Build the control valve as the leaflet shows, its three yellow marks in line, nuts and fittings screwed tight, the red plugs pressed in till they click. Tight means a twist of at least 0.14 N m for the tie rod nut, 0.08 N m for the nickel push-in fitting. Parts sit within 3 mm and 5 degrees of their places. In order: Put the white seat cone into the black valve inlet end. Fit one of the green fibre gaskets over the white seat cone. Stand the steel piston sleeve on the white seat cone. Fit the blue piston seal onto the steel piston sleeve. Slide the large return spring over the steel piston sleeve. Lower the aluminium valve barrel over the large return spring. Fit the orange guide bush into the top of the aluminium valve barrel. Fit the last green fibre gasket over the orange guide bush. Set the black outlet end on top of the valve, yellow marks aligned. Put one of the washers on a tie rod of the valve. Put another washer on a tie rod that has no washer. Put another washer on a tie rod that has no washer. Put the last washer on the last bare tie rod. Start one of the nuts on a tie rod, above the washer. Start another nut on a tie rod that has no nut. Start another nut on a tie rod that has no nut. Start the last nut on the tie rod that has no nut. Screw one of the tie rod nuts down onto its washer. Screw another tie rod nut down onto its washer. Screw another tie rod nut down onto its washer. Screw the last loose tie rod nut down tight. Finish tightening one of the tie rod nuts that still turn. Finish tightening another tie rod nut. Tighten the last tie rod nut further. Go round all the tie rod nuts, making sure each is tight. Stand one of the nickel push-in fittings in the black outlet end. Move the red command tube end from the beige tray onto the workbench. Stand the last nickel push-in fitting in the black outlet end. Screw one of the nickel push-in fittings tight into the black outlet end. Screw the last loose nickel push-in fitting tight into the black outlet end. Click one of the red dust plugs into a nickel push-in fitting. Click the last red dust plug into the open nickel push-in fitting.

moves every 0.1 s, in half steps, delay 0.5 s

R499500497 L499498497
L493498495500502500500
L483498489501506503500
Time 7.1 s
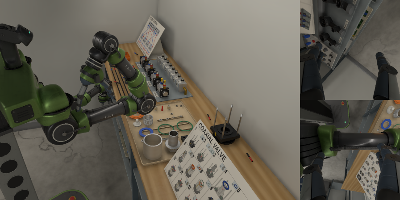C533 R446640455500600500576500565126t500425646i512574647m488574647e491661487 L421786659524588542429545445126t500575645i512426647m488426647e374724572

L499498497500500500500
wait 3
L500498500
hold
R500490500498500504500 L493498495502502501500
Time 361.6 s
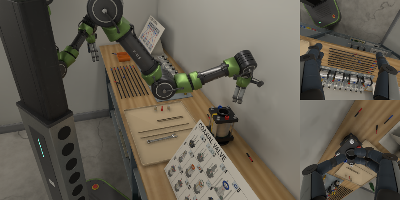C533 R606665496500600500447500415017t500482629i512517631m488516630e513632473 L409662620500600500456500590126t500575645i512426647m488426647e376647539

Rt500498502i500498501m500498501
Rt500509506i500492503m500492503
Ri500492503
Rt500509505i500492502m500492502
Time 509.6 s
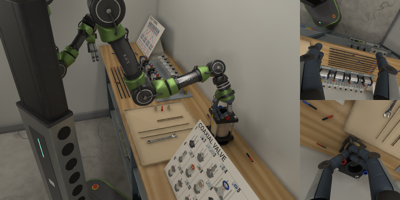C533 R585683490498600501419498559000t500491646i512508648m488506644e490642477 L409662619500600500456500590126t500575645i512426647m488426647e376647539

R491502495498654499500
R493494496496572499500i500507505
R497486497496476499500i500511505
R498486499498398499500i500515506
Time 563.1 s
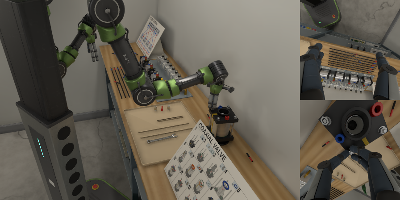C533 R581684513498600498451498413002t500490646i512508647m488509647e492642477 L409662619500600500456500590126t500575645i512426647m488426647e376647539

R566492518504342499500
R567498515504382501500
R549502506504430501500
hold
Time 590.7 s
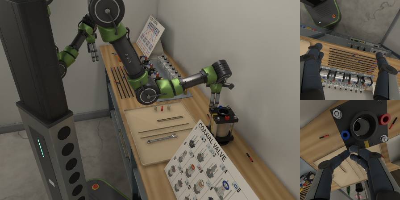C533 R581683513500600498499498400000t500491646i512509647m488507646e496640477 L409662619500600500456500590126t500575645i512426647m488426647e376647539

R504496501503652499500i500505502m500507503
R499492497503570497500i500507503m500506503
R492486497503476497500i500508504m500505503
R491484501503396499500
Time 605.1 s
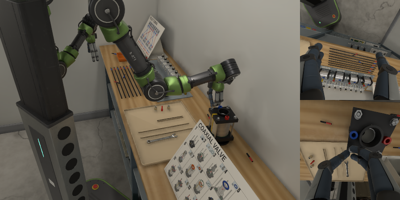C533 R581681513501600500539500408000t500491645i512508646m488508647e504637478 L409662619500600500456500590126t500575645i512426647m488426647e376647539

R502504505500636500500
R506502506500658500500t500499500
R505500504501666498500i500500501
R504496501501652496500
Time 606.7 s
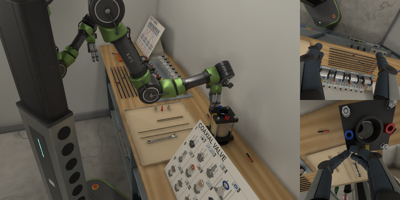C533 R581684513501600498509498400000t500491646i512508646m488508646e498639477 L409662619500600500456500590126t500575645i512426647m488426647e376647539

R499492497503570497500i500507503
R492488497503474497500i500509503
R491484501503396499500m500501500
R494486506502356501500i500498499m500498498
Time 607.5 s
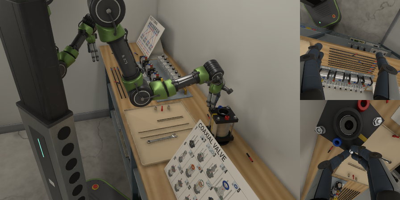C533 R581684513499600499442499418003t500491646i512512648m488510649e488643477 L409662619500600500456500590126t500575645i512426647m488426647e376647539

R503506499502606501500i500499499
R505502504500646500500i500499500m500500501
R505496504502662501500
R504494501503652499500i500501501m500500501
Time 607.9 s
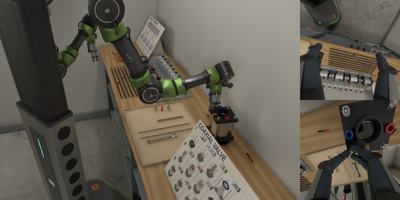C533 R580684513501600499517499402000t500491646i512509647m488508646e498639477 L409662619500600500456500590126t500575645i512426647m488426647e376647539

R501490498503570497500i500502501m500498500
R496486499503474497500i500503501m500497499
R495482502503396499500
R496484507503356499500i500500499m500500499
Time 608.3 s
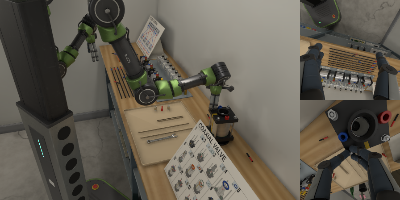C533 R581685513499600498471498404000t500491646i512507646m488509647e494641477 L409662619500600500456500590126t500575645i512426647m488426647e376647539

R496496507503340499500i500499500
R493510502504350499500
R494516498504432499500
R498514495502528501500
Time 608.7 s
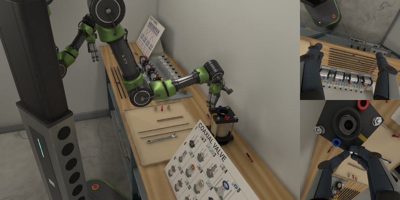C533 R581684512499600499442499418000t500491646i512509647m488508647e488643477 L409662619500600500456500590126t500575645i512426647m488426647e376647539

R503506499500606500500
R505502504500646500500i500501500m500501501
R505500504500662500500i500504501m500502502
R504496499503652497500i500507502m500503503
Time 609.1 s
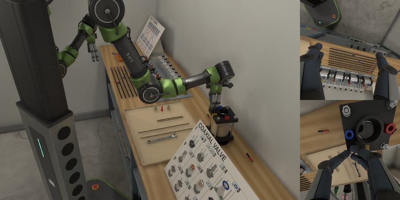C533 R581684513500600499509499400000t500491646i512508647m488508646e498639477 L409662619500600500456500590126t500575645i512426647m488426647e376647539

R499480497503572497500i500509503m500502503
R492466497503484497500i500510503
R492466497503446497500i500508503
R494474498503452497500i500499500m500499499
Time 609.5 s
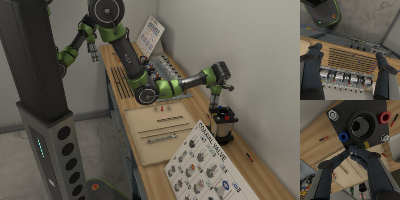C533 R581685513500600498482498402000t500491646i512505646m488507646e495641477 L409662619500600500456500590126t500575645i512426647m488426647e376647539

Ri500494499m500498498
Ri500493498m500498498
R498498499500498500500
Rm500500499
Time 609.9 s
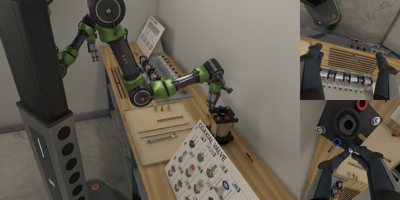C533 R581682513499600499440499420004t500491646i512514648m488510649e489643477 L409662619500600500456500590126t500575645i512426647m488426647e376647539

R499498497500498500500
R499496497500490500500
R501496496500474500500
R504494495498450499500
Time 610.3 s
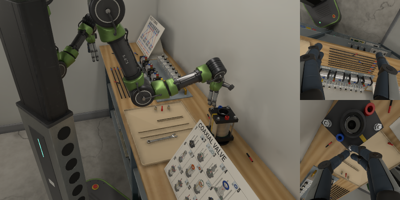C533 R581680513500600500454501411001t500491646i512510648m488508647e490642476 L409662619500600500456500590126t500575645i512426647m488426647e376647539

R508492494499428497500
R510488495499410496500
R511488493500400494500
R511486493501394490500
R511486493501394485500
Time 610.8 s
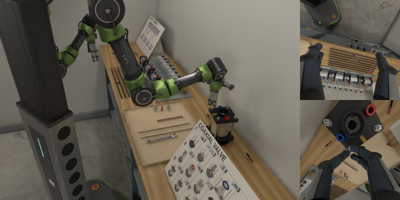C533 R581680512500600500456500410000t500491646i512509647m488508646e491642476 L409662619500600500456500590126t500575645i512426647m488426647e376647539

R506488494500408475500
R504490495502424463500
R499492496503436454500
R499494496502444452500
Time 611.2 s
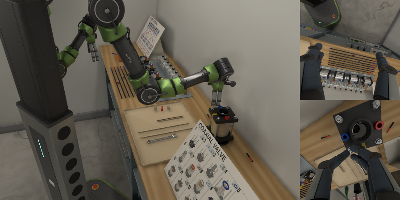C533 R583679512502600499498499400000t500491646i512509647m488508646e498640477 L409662619500600500456500590126t500575645i512426647m488426647e376647539

R498494495498446455500
R499494496495448458500
R501494496491450459500
R503494497486450459500
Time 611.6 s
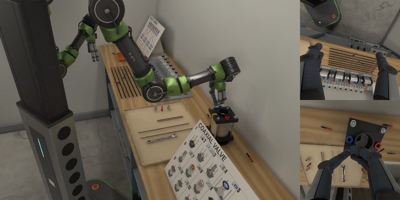C533 R585678511514599503547496412000t500491646i512509647m488508646e502638477 L410662619500600500456500590126t500575645i512426647m488426647e376647539

R504494495478440452500
R504494493468428447500
R505494491458418450500
R507496492448416455500
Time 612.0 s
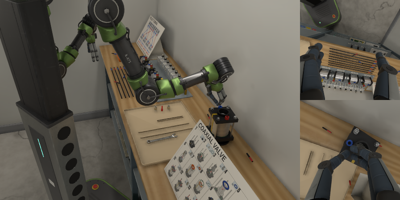C533 R585677510535593511569482430000t500491646i512509647m488508646e495641476 L409662619500600500456500590126t500575645i512426647m488426647e376647539

R508496494441416463500
R510500495438418466500
R510498495434418475500
R511498493432418483500
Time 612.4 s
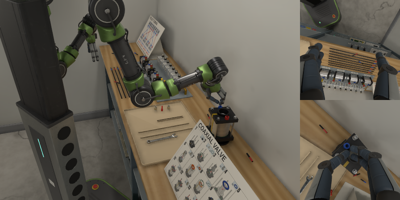C533 R587676510553583516579458456000t500491646i512509647m488508646e489643475 L409662619500600500456500590126t500575645i512426647m488426647e376647539

R511496493429418491500
R511496493429416499500
R513498494429414509500
R515496494430414520500
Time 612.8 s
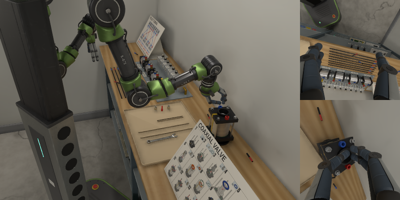C533 R589675509563575520576435507000t500491646i512509647m488508646e486644476 L409662619500600500456500590126t500575645i512426647m488426647e376647539

R513498494439422530500
R512498496450434534500
R510500497460444537500
R510500497466444539500
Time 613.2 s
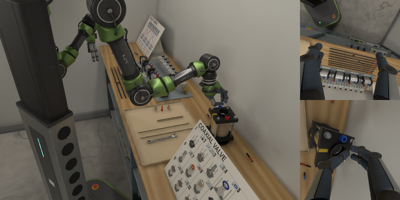C533 R591675508560578519555442560000t500491646i512509647m488508646e488643479 L409662619500600500456500590126t500575645i512426647m488426647e376647539

R510502495468432538500
R513506494468416538500
R513508494472404533500
R513510492476396528500
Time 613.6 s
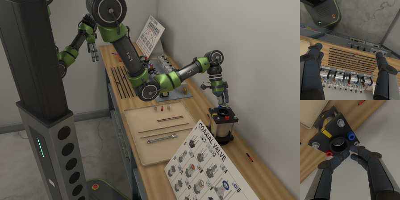C533 R593676507542590514527473593000t500491646i512509647m488508646e496639483 L409662619500600500456500590126t500575645i512426647m488426647e376647539

R513508492483394519500
R511510491487392514500
R511510491492392510500
R511510491494392506500
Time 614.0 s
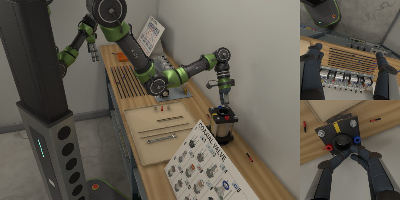C533 R594677507519598507496494600000t500491646i512509647m488508646e504635487 L409662619500600500456500590126t500575645i512426647m488426647e376647539

R511510491497394503500
R511510491500400500500
R509506492501416498500
R506504494501436498500
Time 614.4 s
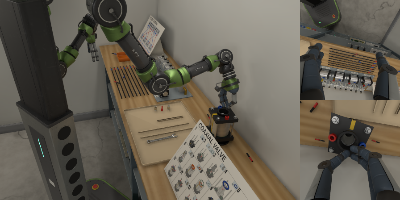C533 R597678506503600502444500583000t500491646i512509647m488508646e505635487 L409662619500600500456500590126t500575645i512426647m488426647e376647539

R503502497501462498500
R501500498501480498500
hold
hold
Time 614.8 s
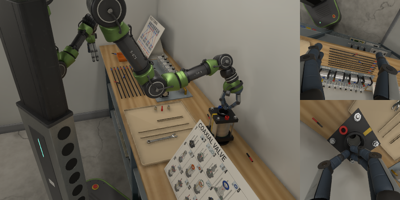C533 R598680505499600500408499540000t500491646i512509647m488508646e502637483 L409662619500600500456500590126t500575645i512426647m488426647e376647539

hold
hold
hold
hold
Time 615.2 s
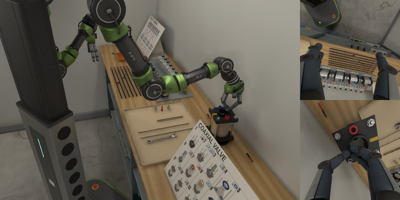C533 R600681504499600500401499514000t500491646i512509647m488508646e501638481 L409662619500600500456500590126t500575645i512426647m488426647e376647539

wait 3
R509496541
R520496577
R521496579
hold
R505500523
R500502506
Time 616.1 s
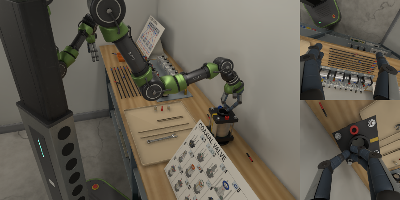C533 R600681504500600500401500512000t500491646i512509647m488508646e500638481 L409662619500600500456500590126t500575645i512426647m488426647e376647539

R498508499
R499514497501508498500
R501516496500548500500
R504512495500596500500
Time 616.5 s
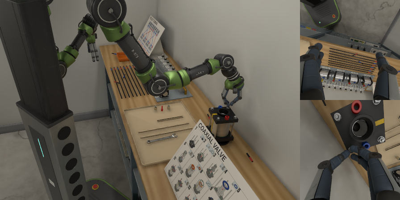C533 R603681514499600500401499512000t500491646i512509647m488508646e505635486 L410662619500600500456500590126t500575645i512426647m488426647e376647539

R503504492500636500500
R499502489498658499500i500499499
R496500492498666499500m500498501
R493496496496652499500
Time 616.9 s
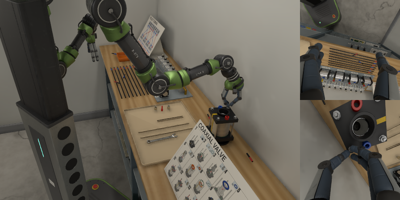C533 R603683515500600500401500514000t500491646i512509647m488508646e505635486 L409662619500600500456500590126t500575645i512426647m488426647e376647539

R494490500496570499500t500499499i500502501m500496500
R497484501496474499500i500504503m500495499
R504480499498396499500i500505504m500495498
R508482496500354500500t500500501i500500501m500501499
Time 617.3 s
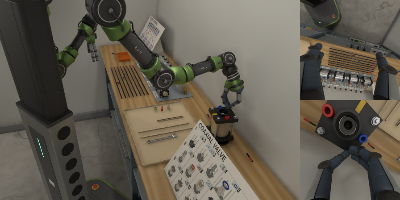C533 R603684514499600502432498573000t500491646i512507646m488509647e511630490 L409662619500600500456500590126t500575645i512426647m488426647e376647539

R505494498501340498500i500498499
R501508503499350496500i500497498
R499518504499432496500
R495518502499528496500
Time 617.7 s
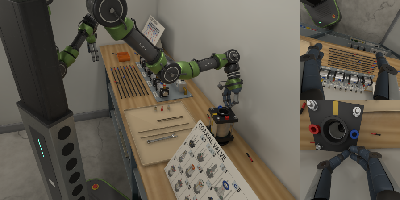C533 R603683514499600501459499591000t500490645i512509647m488506647e517625494 L410662619500600500456500590126t500575645i512426647m488426647e376647539

R497512497501606498500m500501501
R499506491501646498500m500502503
R499504491498662499500m500505504
R494496494496652499500m500505504
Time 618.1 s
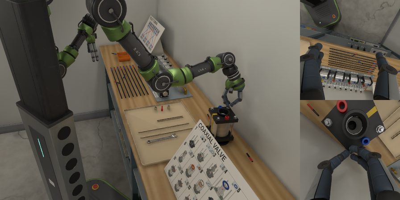C533 R603682514498600500406498534000t500490646i512508647m488507646e509632488 L409662619500600500456500590126t500575645i512426647m488426647e376647539

R494490498496572499500t500501499i500501500m500503502
R497484501496476499500t500502499m500501500
R503482499498396499500t500501499i500502500m500498497
R505482498500356500500
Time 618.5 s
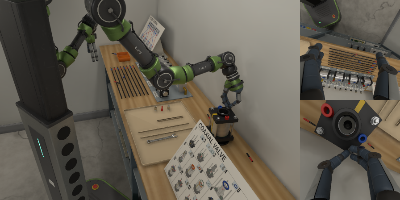C533 R603684514499600502431498573000t500490646i512508647m488508647e511630490 L409662619500600500456500590126t500575645i512426647m488426647e376647539

R505494498501340498500m500497498
R503508503499352496500t500499501i500499500
R499518504499432496500m500499500
R496518501499528496500
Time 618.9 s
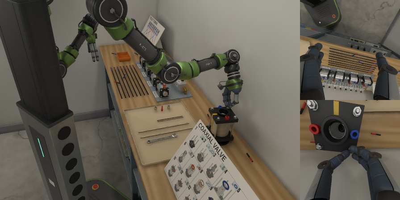C533 R603683514499600501459499591001t500491645i512508647m488511649e517625494 L410662619500600500456500590126t500575645i512426647m488426647e376647539

R496510494501606498500
R499502491501646498500
R496500492498662499500i500503502m500502502
R493496496496652499500t500501499i500505503
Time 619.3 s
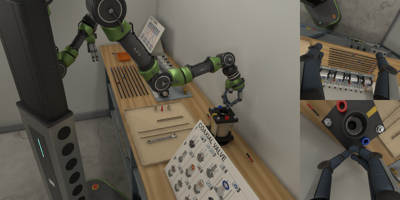C533 R603682514498600500406498534000t500491645i512509647m488508646e509632488 L409662619500600500456500590126t500575645i512426647m488426647e376647539

R494490500496572499500i500507504
R497486501496476499500i500509504
R504482501498396499500i500510504
R506484496500356500500i500506501m500499499
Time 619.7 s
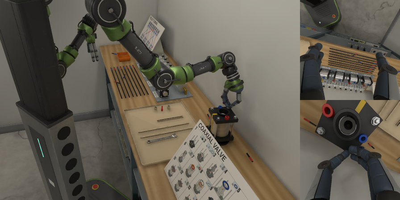C533 R603683514499600501424498565000t500491646i512506645m488508646e511630490 L409662619500600500456500590126t500575645i512426647m488426647e376647539

R505496498501340498500t500499501i500498499
R502508501499352496500i500494497
R499518504499432496500i500494497
R496518501499528496500i500496498
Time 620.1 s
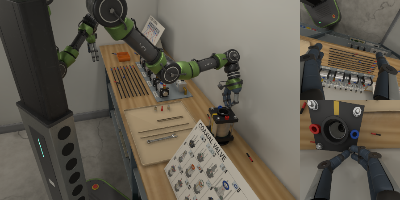C533 R603683514500600501465499594001t500492645i512510648m488509648e517625494 L410662619500600500456500590126t500575645i512426647m488426647e376647539

R496512494501606498500i500498499
R499508491500648500500m500502502
R499504491498664499500i500499500m500505504
R494502494496654499500m500507505
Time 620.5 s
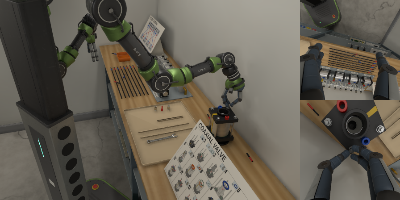C533 R603682514498600500406499534002t500491646i512511648m488508647e508632488 L409662619500600500456500590126t500575645i512426647m488426647e376647539

R495492496496572499500m500505503
R496482499496476499500t500501499m500502500
R503480499498396499500m500498498
R506482496500356500500i500499500m500497498
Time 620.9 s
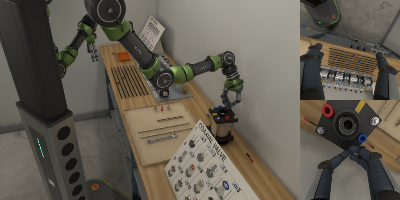C533 R603683514499600502431498572000t500491646i512509647m488505645e511630490 L409662619500600500456500590126t500575645i512426647m488426647e376647539

R505496498500340500500m500497498
R503510503499352497500
R499518504499432496500
R496518501499528496500
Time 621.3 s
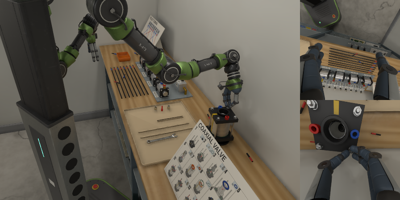C533 R603683514500600501458499591002t500491645i512509647m488512649e517625494 L410662619500600500456500590126t500575645i512426647m488426647e376647539

R496512494501606498500
R497504490500646500500i500501500m500501501
R497500490498662499500i500504501m500501502
R492496493496652499500t500499501i500507502m500502502
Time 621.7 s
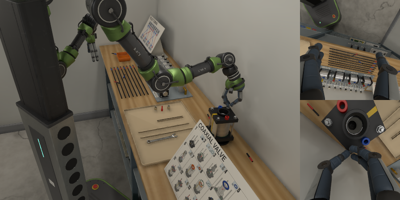C533 R603682514498600500406498534000t500492645i512508647m488508646e509632488 L409662619500600500456500590126t500575645i512426647m488426647e376647539

R494492498496572499500i500510503m500502503
R496486501496476499500i500511503
R502484501498398499500i500510504
R504484499500356500500
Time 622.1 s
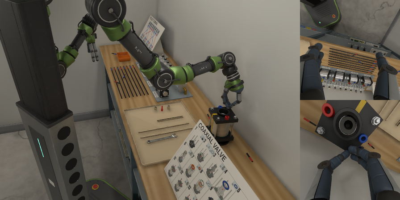C533 R603684514499600502424498565000t500491645i512505645m488508646e511630490 L409662619500600500456500590126t500575645i512426647m488426647e376647539

R504496499499340497500i500493498m500499498
R501508503499352497500
R497518503499432496500
R496518501499528496500
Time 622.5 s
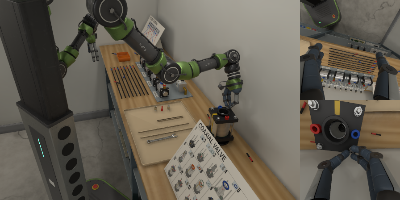C533 R603683514500600501458499591004t500490646i512513648m488509649e517625494 L410662619500600500456500590126t500575645i512426647m488426647e376647539

R498510495501606498500
R499502489500646500500m500501500
R496500492498664499500t500501499
R493498496496652499500i500503503m500501500
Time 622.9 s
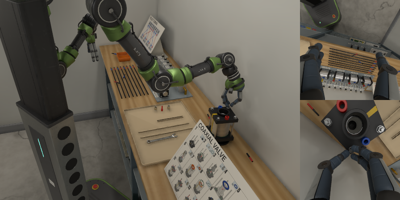C533 R603683514498600500406498534002t500490646i512510647m488508647e508632488 L409662619500600500456500590126t500575645i512426647m488426647e376647539

R495490496496572499500i500505503
R501482496497476497500i500507504m500499500
R502484501498398499500i500510504m500498500
R501488504501364498500i500510503
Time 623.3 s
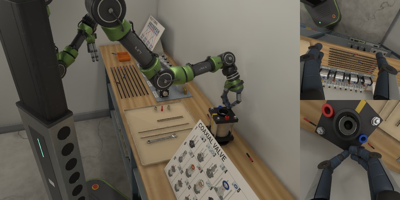C533 R603684514499600501424498565000t500490646i512506645m488508646e511630490 L409662619500600500456500590126t500575645i512426647m488426647e376647539

R497494503499390497500i500501500m500499500
R497496501499432497500i500496498
Ri500493497
hold
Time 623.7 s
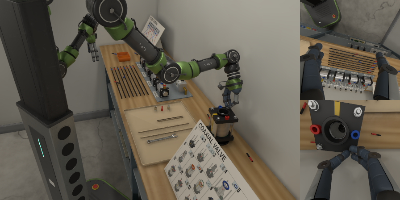C533 R603683514500600501458499591001t500491645i512509648m488509647e517625494 L410662619500600500456500590126t500575645i512426647m488426647e376647539

R498500499
hold
R496500499501492498500
R496504499500452500500
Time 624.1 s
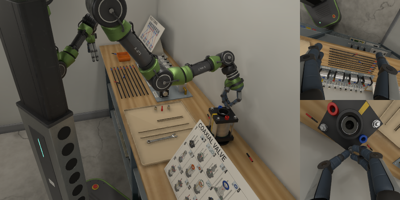C533 R603682514500600500417499556002t500491645i512512649m488508647e509632490 L409662619500600500456500590126t500575645i512426647m488426647e376647539

R499510497500420500500
R499514497500462500500
R499514496501538498500
R498508493501610498500m500501500
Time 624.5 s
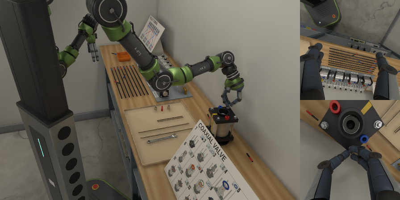C533 R603682514500600500415500553000t500491645i512509647m488508647e509632489 L410662619500600500456500590126t500575645i512426647m488426647e376647539

R499502489501648498500t500499501
R497498490498662499500
R494494494496652499500i500499499m500499500
R492488497496570499500t500501500m500497500
